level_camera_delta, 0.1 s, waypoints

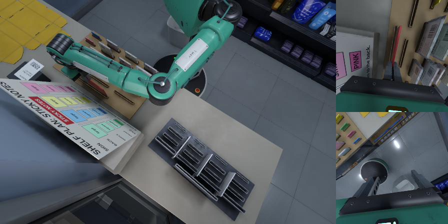R -344 456 1001, 0 100 0, -51 1 86, 110. L -331 684 387, 0 100 0, 57 0 82, 3. Base. Camera 795, 7 94 32, 100 -8 0

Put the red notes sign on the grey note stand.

R500500499501500500500 L583481459500500500497 B500500500
